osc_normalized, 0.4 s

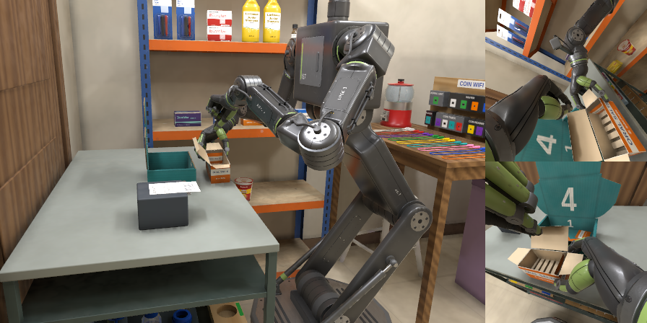R 380 -94 63, -1 67 -74, 100 0 -1, 54, tips 17 12 124, 23 82 126, 6 81 125, -10 43 56, -22 41 51. L 381 -53 165, 38 -36 -85, 4 93 -37, 0, tips 15 -43 124, 16 -53 125, 6 -43 73, -10 -40 65, -21 -39 59. Base. Camera 593 1127 372, -24 -94 -26, -97 24 2

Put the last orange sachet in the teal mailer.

[0.000, 0.000, 0.000, 0.000, 0.000, 0.000, 0.18, -0.008, 0.000, 0.000, 0.000, 0.000, 0.000, 0.000, 0.000, 0.000, 0.000, 0.000, 0.000, 0.000, 0.000, 0.000, -0.024, -0.047, -0.196, -0.012, -0.024, -0.001, 1.00, -0.008, 0.131, 0.027, -0.016, -0.107, 0.033, 0.000, -0.001, 0.010, 0.000, -0.001, 0.008, -0.002, 0.000, 0.015, 0.000, 0.000, 0.000]
